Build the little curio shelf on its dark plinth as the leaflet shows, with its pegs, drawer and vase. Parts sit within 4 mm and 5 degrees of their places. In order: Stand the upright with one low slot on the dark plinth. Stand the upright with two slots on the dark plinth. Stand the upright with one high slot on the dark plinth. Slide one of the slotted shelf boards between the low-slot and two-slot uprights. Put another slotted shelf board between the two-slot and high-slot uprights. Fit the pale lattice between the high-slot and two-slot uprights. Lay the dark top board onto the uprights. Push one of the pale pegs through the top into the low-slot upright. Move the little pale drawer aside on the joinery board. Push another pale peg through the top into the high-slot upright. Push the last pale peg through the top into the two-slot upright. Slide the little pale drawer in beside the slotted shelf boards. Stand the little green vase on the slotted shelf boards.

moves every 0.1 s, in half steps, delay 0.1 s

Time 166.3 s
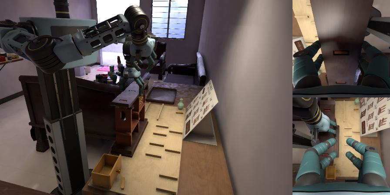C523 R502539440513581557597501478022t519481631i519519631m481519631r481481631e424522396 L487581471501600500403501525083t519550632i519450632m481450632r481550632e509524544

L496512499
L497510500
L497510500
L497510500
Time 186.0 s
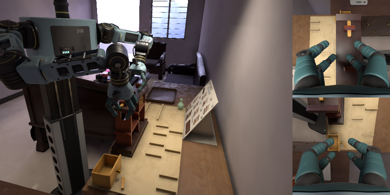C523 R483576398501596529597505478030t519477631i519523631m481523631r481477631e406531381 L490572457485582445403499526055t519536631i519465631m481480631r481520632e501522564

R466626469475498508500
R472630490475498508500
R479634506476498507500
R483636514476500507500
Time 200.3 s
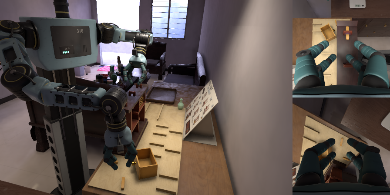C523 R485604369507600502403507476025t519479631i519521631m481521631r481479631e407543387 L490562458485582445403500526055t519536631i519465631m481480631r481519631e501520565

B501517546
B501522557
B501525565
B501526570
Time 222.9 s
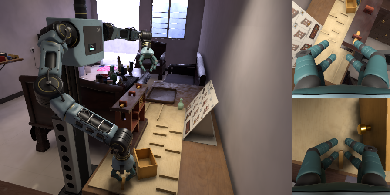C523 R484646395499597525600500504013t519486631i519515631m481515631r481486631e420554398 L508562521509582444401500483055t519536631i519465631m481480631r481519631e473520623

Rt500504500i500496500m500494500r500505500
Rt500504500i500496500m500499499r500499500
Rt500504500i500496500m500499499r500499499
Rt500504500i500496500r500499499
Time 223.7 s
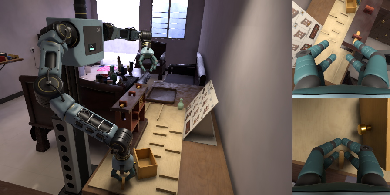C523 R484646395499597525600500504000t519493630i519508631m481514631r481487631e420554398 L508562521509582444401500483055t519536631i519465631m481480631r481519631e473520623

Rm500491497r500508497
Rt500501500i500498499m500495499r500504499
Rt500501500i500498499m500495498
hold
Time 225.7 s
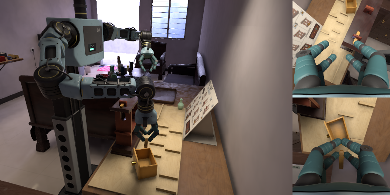C523 R508601407505598517600495494000t519493630i519507630m481513631r481488631e427543393 L508562521509582444401500483055t519536631i519465631m481480631r481519631e473520623

R526434633503486505500
R525426624500488497500
R528414614498490490500
R531402598494496482500
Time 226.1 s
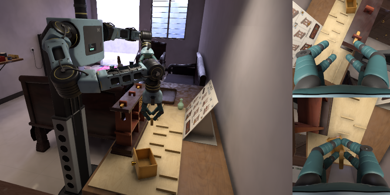C523 R513589429503598518600497501000t519493630i519507630m481513631r481488631e437545398 L508562521509582444401500483055t519536631i519465631m481480631r481519631e473520623

R530394587495502475500
R521398585496510473500
R510410591500516474500
R489438602504518483500e531498523
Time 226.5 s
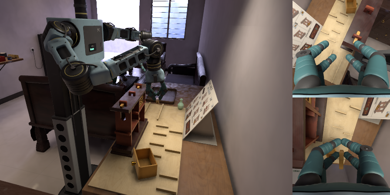C523 R518572444516598514599484499000t519493630i519507630m481513631r481488631e444543402 L508562521509582444401500483055t519536631i519465631m481480631r481519631e473520623

R471466611509520492500
R452496616512518502500
R437516617512514510500
R424530614513512516500e516528537
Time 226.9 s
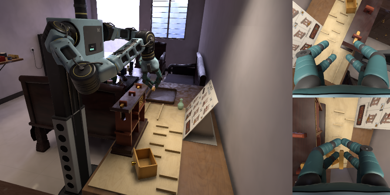C523 R513566463522596516597479487000t519493630i519507630m481513631r481488631e449544406 L508562521509582444401500483055t519536631i519465631m481480631r481519631e473520623

R417534610512510520500e516518531
R410538602512510523500e513520531
R412538594511508525500
R430542566508506519500
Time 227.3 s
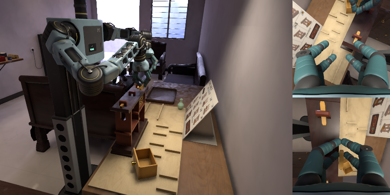C523 R499572482513597521598491480000t519493630i519507630m481513631r481488631e452548412 L508562521509582444401500483055t519536631i519465631m481480631r481519631e473520623

R453542539505504512500
R473538514
R487528500
R494518495502500501500
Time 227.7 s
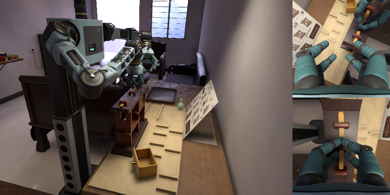C523 R491579490506597523597499478000t519493630i519507630m481513631r481488631e451553416 L508562521509582444401500483055t519536631i519465631m481480631r481519631e473520623

hold
hold
hold
hold
hold
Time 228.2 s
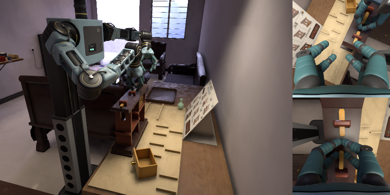C523 R491581489506597524597500478000t519493630i519507630m481513631r481488631e449554415 L508562521509582444401500483055t519536631i519465631m481480631r481519631e473520623

R497500497500498500500
R497502495500496500500
R495502491
R495502488500496500500
R494500485
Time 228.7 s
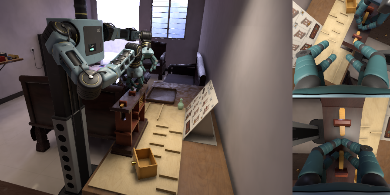C523 R491581489505597524598500479000t519493630i519507630m481513631r481488631e449554415 L508562521509582444401500483055t519536631i519465631m481480631r481519631e473520623

R493500484
R493498484
R493498486
R494498485
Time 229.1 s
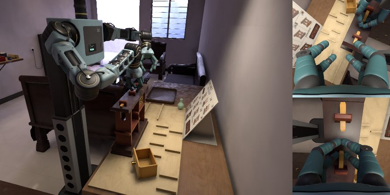C523 R490581486505597524598500480000t519493630i519507630m481513631r481488631e448553413 L508562521509582444401500483055t519536631i519465631m481480631r481519631e473520623

R494500485
R494500485
R494500485
R494498485
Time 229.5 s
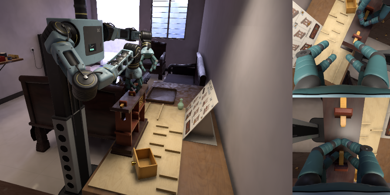C523 R490581484505597524598500480000t519493630i519507630m481513631r481488631e446553411 L508562521509582444401500483055t519536631i519465631m481480631r481519631e473520623

R494498485
R494500485
R494500485
R493500486
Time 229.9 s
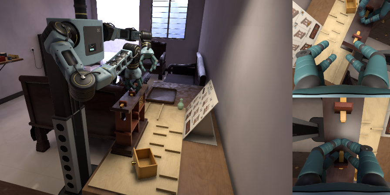C523 R489581481505597524598500480000t519493630i519507630m481513631r481488631e444553409 L508562521509582444401500483055t519536631i519465631m481480631r481519631e473520623

hold
hold
hold
hold
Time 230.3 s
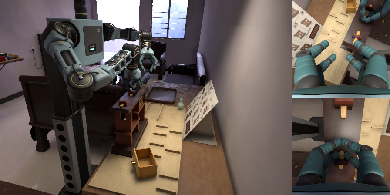C523 R489581480505597524598500480000t519493630i519507630m481513631r481488631e443552408 L508562521509582444401500483055t519536631i519465631m481480631r481519631e473520623

Rt500497500i500502500m500502500r500498500
Rt500498500
hold
Rt500498500i500502500m500502500r500498500
hold
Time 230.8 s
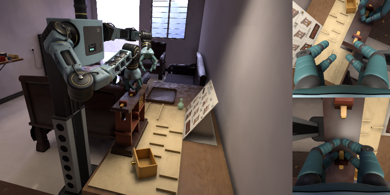C523 R489581480505597524598500480002t519491630i519509630m481515631r481486631e443552408 L508562521509582444401500483055t519536631i519465631m481480631r481519631e473520623

Rm500502500
Rt500497500i500502500m500502500r500498500
Rm500502500
Rt500497500i500502500m500503500
Rt500497500i500502500r500498500
Rt500496500i500502500
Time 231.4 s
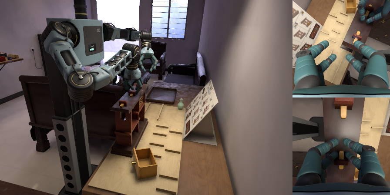C523 R489581480505597524598500480008t519487630i519511630m481518631r481484631e443552408 L508562521509582444401500483055t519536631i519465631m481480631r481519631e473520623

Rt500496500i500502500r500498500
Rt500496500i500503500r500498500
Rt500497501r500498500
Ri500503501
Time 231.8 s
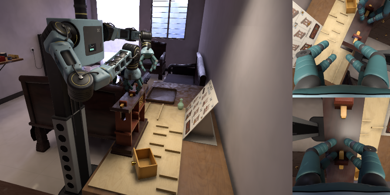C523 R489581480505597524598500480016t519482631i519514630m481519631r481481631e443552408 L508562521509582444401500483055t519536631i519465631m481480631r481519631e473520623

Ri500503501
Ri500503501
R497498497
Ri500502500
Ri500502500
Ri500502500
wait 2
R497490503t500496500i500504500m500504500r500497500
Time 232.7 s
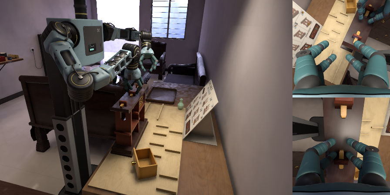C523 R489581480505597524598500480022t519481631i519519631m481519631r481480631e443552408 L508562521509582444401500483055t519536631i519465631m481480631r481519631e473520623

R501478508
R510462513501500496500m500503500r500497500
R523452513500502490500
R550454505502502473500
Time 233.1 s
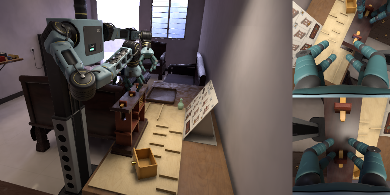C523 R490577481506597524598499480030t519477632i519523631m481523631r481478631e445552409 L508562521509582444401500483055t519536631i519465631m481480631r481519631e473520623

R578462497502504457500
R598468485502504444500
R606472478501502436500
R608470472498498433500
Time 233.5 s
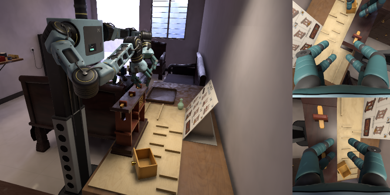C523 R504571481530592524594476478030t519477631i519523631m481523631r481477631e448549409 L508562521509582444401500483055t519536631i519465631m481480631r481519631e473520623

R604466469492494431500
R596464468486492432500
R588466469482488431500
R578470471476486431500e478494479
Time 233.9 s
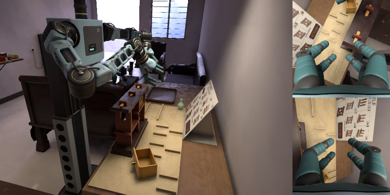C523 R523565476562575522579441483030t519477631i519523631m481523631r481477631e445548406 L508562521509582444401500483055t519536631i519465631m481480631r481519631e473520623

R568474473472482433500
R556482476467480436500
R546490481463478441500
R536498485459476446500
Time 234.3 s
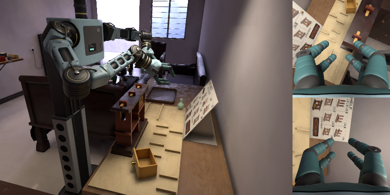C523 R535560472584551519551414502030t519477631i519523631m481523631r481477631e442548403 L508562521509582444401500483055t519536631i519465631m481480631r481519631e473520623

R527504489455474448500
R519510490453472451500
R510514490452470455500
R503518490449470458500
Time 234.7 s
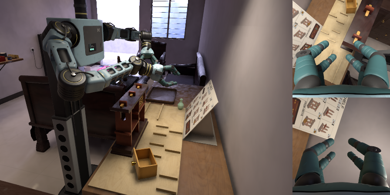C523 R541560470593529523521408532030t519477631i519523631m481523631r481477631e438549402 L508562521509582444401500483055t519536631i519465631m481480631r481519631e473520623

R499522489448470460500
R496524486448470462500
R492528481446468465500
R491526477444468467500
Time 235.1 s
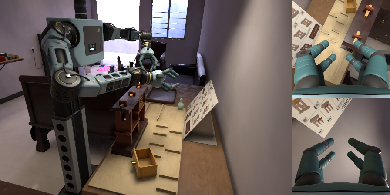C523 R541564468593515533492420560030t519477631i519523631m481523631r481477631e433550399 L508562521509582444401500483055t519536631i519465631m481480631r481519631e473520623

R490528471443468469500
R488528464440468472500
R486528457441468474500
R484528450438468478500
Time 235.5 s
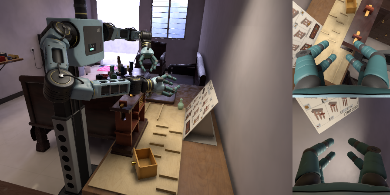C523 R540569463588512546466449579030t519477631i519523631m481523631r481477631e429549397 L508562521509582444401500483055t519536631i519465631m481480631r481519631e473520623

R482528446437466479500
R480528442436466481500
R477530437435466485500
R472530433432466488500
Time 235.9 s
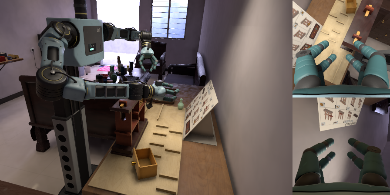C523 R537574454580521557445486582030t519477631i519523631m481523631r481477631e425546393 L508562521509582444401500483055t519536631i519465631m481480631r481519631e473520623

R470532429431464492500e489462478
R464536427432464498500e491460480
R460540426432462501500
R453544428434462505500
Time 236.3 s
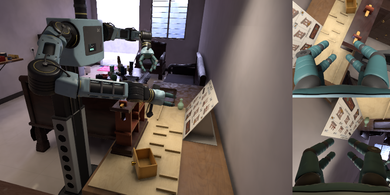C523 R532580442569542560429520568030t519477631i519523631m481523631r481477631e423539390 L508562521509582444401500483055t519536631i519465631m481480631r481519631e473520623

R449548430433462509500
R444550433435462513500
R440552435435464516500
R434554438438464522500
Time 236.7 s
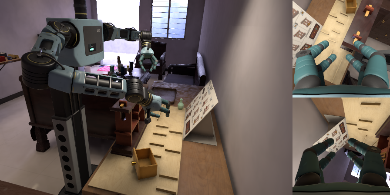C523 R523590430553567552415537538030t519477631i519523631m481523631r481477631e421533387 L508562521509582444401500483055t519536631i519465631m481480631r481519631e473520623

R432556441440464523500
R429554444442464527500
R429552444442464530500
R426548445442464533500
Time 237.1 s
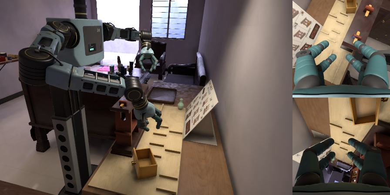C523 R511600419533588533406533506030t519477631i519523631m481523631r481477631e420530386 L508562521509582444401500483055t519536631i519465631m481480631r481519631e473520623

R427544447445466532500
R439536458453472526500
R453526469465480520500
R471514484479488513500
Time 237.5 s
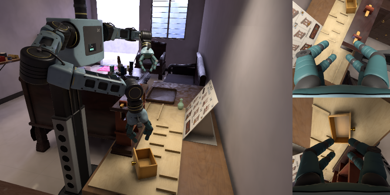C523 R499607409513599508403514480030t519477631i519523631m481523631r481477631e421529386 L508562521509582444401500483055t519536631i519465631m481480631r481519631e473520623

R487506494
hold
hold
hold
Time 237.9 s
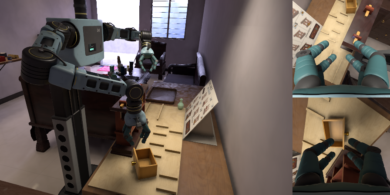C523 R497609407508600502403509476030t519477631i519523631m481523631r481477631e422529386 L508562521509582444401500483055t519536631i519465631m481480631r481519631e473520623

hold
hold
R497500503
R499500504
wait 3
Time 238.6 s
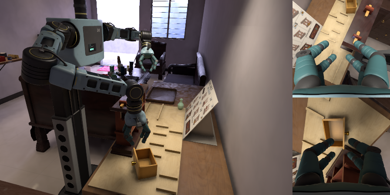C523 R497609408508600502403508476030t519477631i519523631m481523631r481477631e422529386 L508562521509582444401500483055t519536631i519465631m481480631r481519631e473520623

R497514500
R494532501
R494552501
R496564499
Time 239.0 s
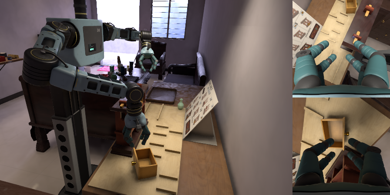C523 R497612408508600502403508476030t519477631i519523631m481523631r481477631e423530386 L508562521509582444401500483055t519536631i519465631m481480631r481519631e473520623

R497568500
R496564499
R496556502
R497546500
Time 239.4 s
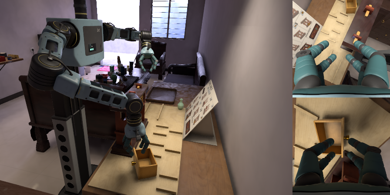C523 R496624407508600502403508476030t519477631i519523631m481523631r481477631e425534388 L508562521509582444401500483055t519536631i519465631m481480631r481519631e473520623

R497540503
R497536500
R497532500
R497526500
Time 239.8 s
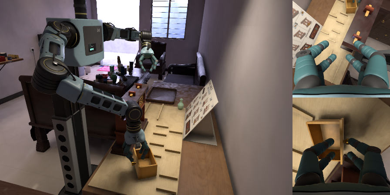C523 R496631408508600503403508476030t519477631i519523631m481523631r481477631e427538390 L508562521509582444401500483055t519536631i519465631m481480631r481519631e473520623

R497516500
hold
hold
hold
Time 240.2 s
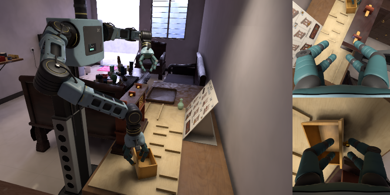C523 R496634407508600502403509476030t519477631i519523631m481523631r481477631e428539391 L508562521509582444401500483055t519536631i519465631m481480631r481519631e473520623

Rt500506500i500495500m500495500r500506500
hold
Rt500506500i500495500m500495500r500506500
Rt500506500i500495500m500495500r500506500
Rt500506500i500495500m500495500r500506500
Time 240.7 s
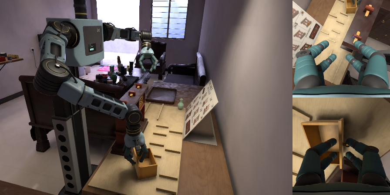C523 R496634407508600502403509476019t519483632i519518631m481518631r481483631e427539391 L508562521509582444401500483055t519536631i519465631m481480631r481519631e473520623

Rt500506500i500495500m500495500r500506500
Rt500506500i500495500m500495500r500506500
Rt500506500i500495500m500495500r500506500
Rt500501499i500495500m500495500r500506500
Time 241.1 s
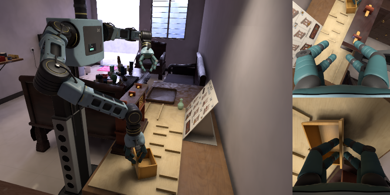C523 R496634407508600502403509476006t519490632i519513631m481513631r481489631e427539391 L508562521509582444401500483055t519536631i519465631m481480631r481519631e473520623

Ri500494500m500495500r500506500
Rt500512494i500484492m500485493r500516492
Rt500523488i500470481m500471481r500530479
Rt500530481i500462469m500461469r500540466
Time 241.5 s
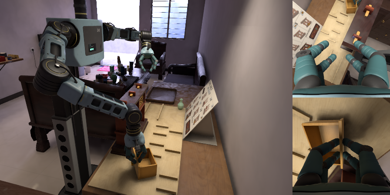C523 R496634407508600502403508476001t519492631i519509631m481510631r481493632e427539391 L508562521509582444401500483055t519536631i519465631m481480631r481519631e473520623

hold
Rr500538468
Rt500527482
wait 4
R500496500
hold
hold
hold
